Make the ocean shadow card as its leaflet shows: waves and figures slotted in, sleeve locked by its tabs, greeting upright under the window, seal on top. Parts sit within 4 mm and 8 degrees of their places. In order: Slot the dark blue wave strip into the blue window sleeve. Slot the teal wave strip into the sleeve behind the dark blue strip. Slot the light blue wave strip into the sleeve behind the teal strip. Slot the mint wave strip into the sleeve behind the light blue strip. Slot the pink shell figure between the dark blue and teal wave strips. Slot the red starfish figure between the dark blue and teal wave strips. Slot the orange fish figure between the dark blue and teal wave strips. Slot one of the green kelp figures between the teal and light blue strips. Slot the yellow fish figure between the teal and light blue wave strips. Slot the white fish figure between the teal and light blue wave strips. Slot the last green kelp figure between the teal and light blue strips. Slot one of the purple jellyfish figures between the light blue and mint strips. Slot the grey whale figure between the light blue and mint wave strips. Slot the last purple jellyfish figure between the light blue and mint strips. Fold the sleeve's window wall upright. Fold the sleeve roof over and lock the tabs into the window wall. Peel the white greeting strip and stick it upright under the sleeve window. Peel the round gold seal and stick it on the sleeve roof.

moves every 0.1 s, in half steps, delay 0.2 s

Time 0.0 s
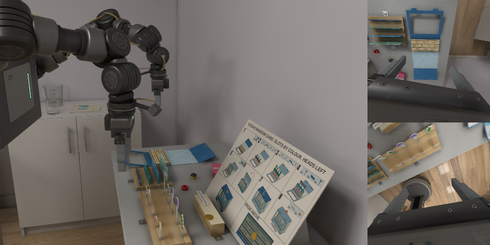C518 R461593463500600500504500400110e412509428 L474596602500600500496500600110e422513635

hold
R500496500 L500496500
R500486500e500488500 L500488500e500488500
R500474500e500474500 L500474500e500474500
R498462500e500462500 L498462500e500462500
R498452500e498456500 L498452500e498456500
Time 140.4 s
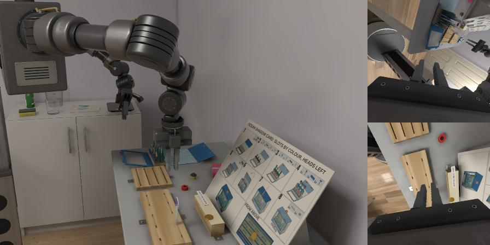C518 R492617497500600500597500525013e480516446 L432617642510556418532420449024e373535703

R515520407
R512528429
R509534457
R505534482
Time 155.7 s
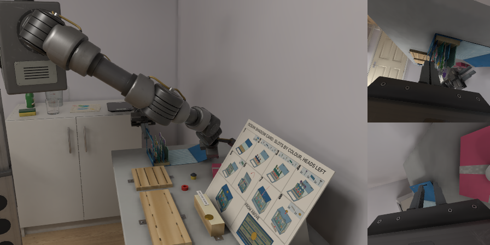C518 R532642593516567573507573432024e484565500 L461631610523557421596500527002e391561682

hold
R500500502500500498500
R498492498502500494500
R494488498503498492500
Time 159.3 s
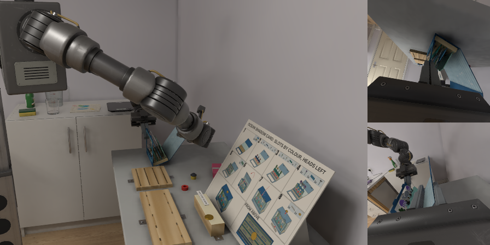C518 R501610589472517594596507527024e486556481 L461631610522557421596500527002e391561682

R500500500500500500476
hold
hold
hold
hold
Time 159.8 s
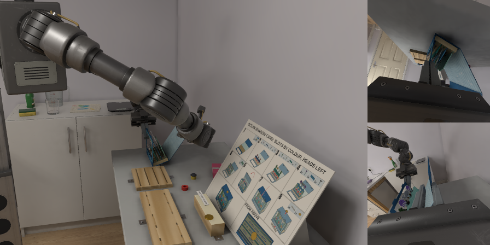C518 R501610589472517594596507528010e486556481 L461631610522557421596500527002e391561682

hold
hold
R496500500502498494500
R494502498503498488500
R490504497506498479500
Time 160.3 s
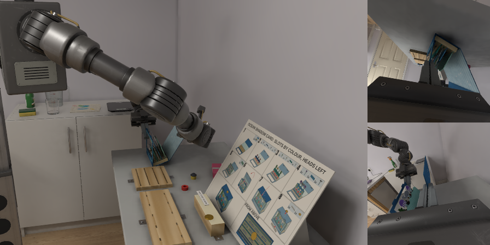C518 R501610589472517595596506527001e486556481 L461631610522557421596500527002e391561682

R488506495508500473500
R486506495508500469500
R486506495508498469500e500496494
R484508495510498471500e500496496
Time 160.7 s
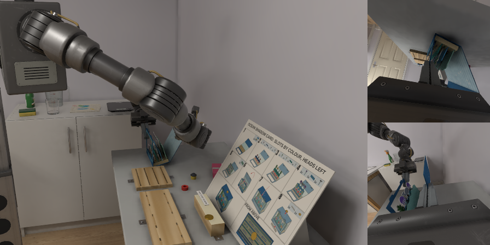C518 R499611588475517595596490527001e486556479 L461631610522557421596500527002e391561682

R484508495510500471500
R482508495510498469500
R481506493510498469500
R481506493508498471500
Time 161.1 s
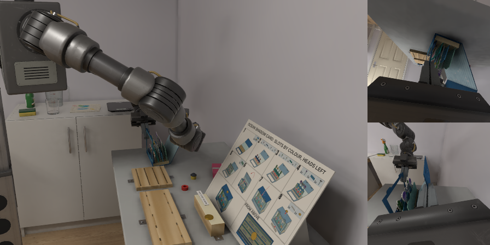C518 R495613587479516596591468526001e486556478 L461631610522557421596500527002e391561682

R481504493508500471500
R483502493510500469500
R483502493510498469500
R483502493510498469500
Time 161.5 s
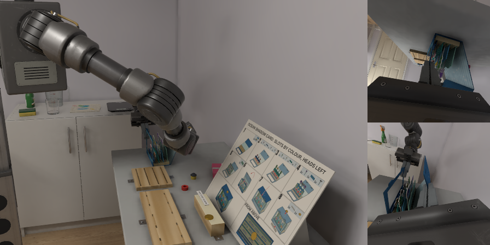C518 R491614586482515597582448523001e485557476 L461631610522557421596500527002e391561682

R483502493510498471500
R483504493510498471500
R481504493510498471500
R481506493510498469500
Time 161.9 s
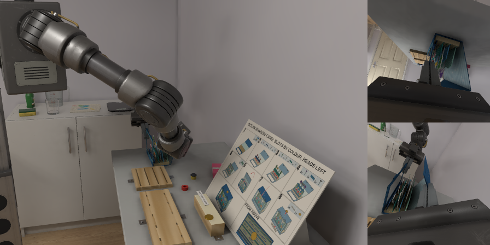C518 R488614585485513598569430520001e484558475 L461631610522557421596500527002e391561682

R483506493510498469500e496508504
R483506493510498471500e496508504
R483508493510498471500e496508504
R483508493510498471500e494514502
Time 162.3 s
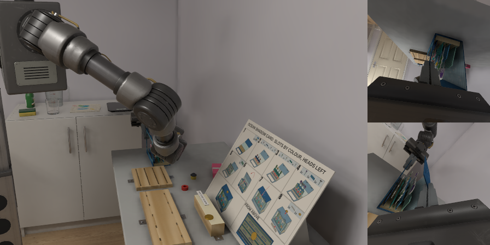C518 R484615584487510599552416515001e482560474 L461631610522557421596500527002e391561682

R483510493510498471500
R484510495508498471500
R486508495508498471500
R490506495506498477500
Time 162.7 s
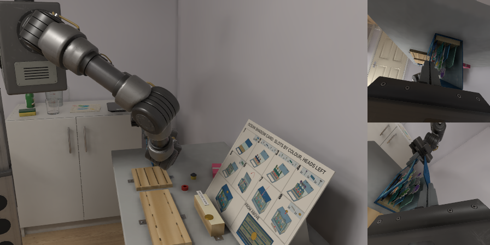C518 R481617583489506599533406509001e481562475 L461631610522557421596500527002e391561682

R492506497505498486500
R496504498503498492500
hold
hold
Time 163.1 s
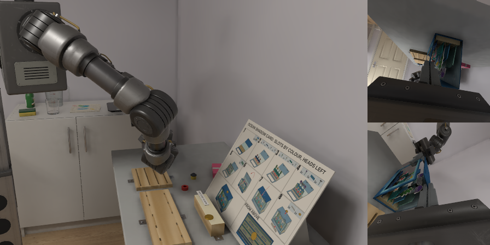C518 R479619582489504599519402506001e480564475 L461631610523557421596500527002e391561682

hold
R498500498502500496500
R494502498503500490500
R494504498503500488500
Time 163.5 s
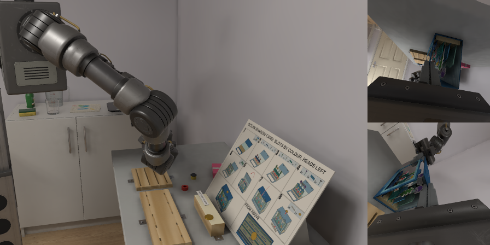C518 R479619582489503599518402505001e480565475 L461631610523557421596500527002e391561682

R496504500503500488500
R500504500503500488500
R500504500503500488500
R500504500503500488500
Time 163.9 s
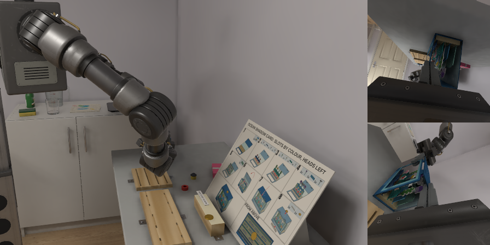C518 R478619582490502599510401503001e479566476 L461631610523557421596500527002e391561682

R500504500503500488500
R500504500503500490500
R500502500503500490500
R500502500501500492500
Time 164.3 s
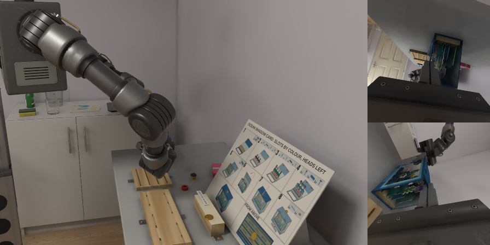C518 R478620582490501599502400501001e479567476 L461631610523557421596500527002e391561682

hold
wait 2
R502500500500500500523
hold
hold
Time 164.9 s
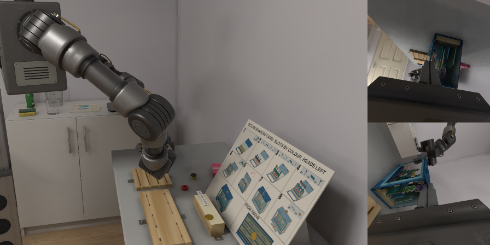C518 R478620582490500599498400500001e478568477 L461631610523557421596500527002e391561682

R500500500
hold
hold
R500500500
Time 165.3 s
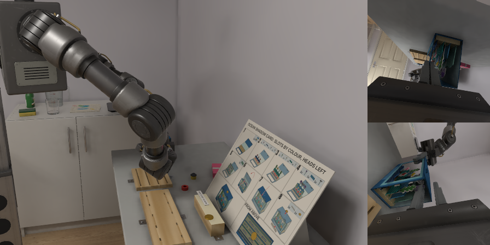C518 R478620582490500599498400500024e478568477 L461631610523557421596500527002e391561682

R503500482
R505500457
R515502431492506505500e498474450
R525504414483514511500e501456432
R535504415473522518500e502440426
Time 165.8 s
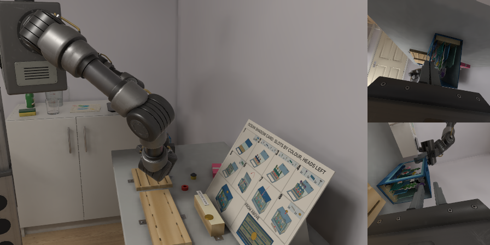C518 R478621576490501600498400500024e478567474 L461631610523557421596500527002e391561682

R540506427466528525500e502434430
R541506437464530527500
R539508437462530527500e491438435
R539506435462530527500e485442437
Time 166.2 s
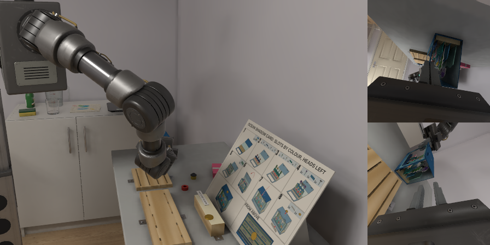C518 R486622560506520598514403519024e478556460 L461631610523557421596500527002e391561682

R539506433462530527500e488440447
R539508433462530527500e493442460
R539506433460530527500e495442468
R537506433460530527500e498444476
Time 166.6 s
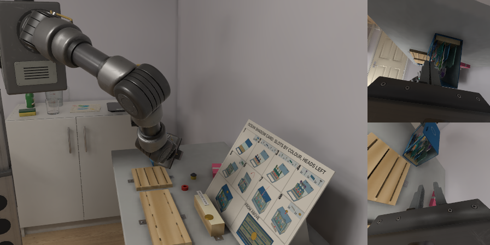C518 R494623546519548586539416538024e476543447 L461631610523557421596500527002e391561682

R537506431460530527500
R535506431462530527500
R535506431462530527500
R533506431460530527500
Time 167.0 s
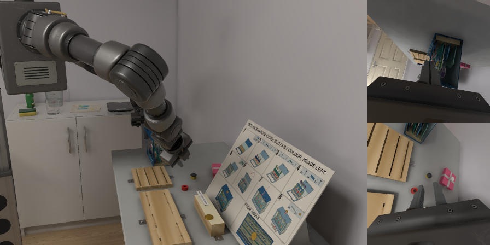C518 R501624531524573564563438547024e475532442 L461631610523557421596500527002e391561682

R535504431460532527500
R533502431460532527500
R531502431462530527500e536472547
R532506429460530527500
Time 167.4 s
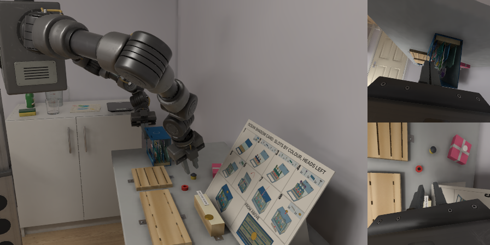C518 R508625517519591536583465544024e477525443 L461631610523557421596500527002e391561682

R531512431460530527500
R522536444468526523500
R515560463477518518500
R506566479
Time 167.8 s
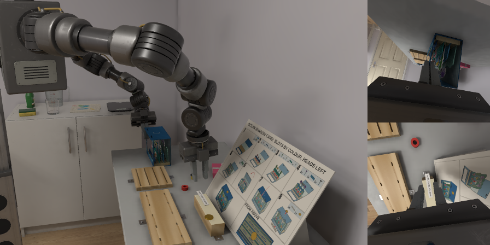C518 R514627502506600508595492530024e484521453 L461631610523557421596500527002e391561682

R504550494496502504500
R500526500498500500500
hold
R500500502
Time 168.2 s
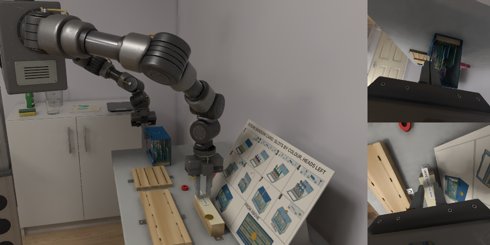C518 R516638498500600500597500525024e488527461 L461631610523557421596500527002e391561682

hold
hold
R500504500
R500506500
R500508500
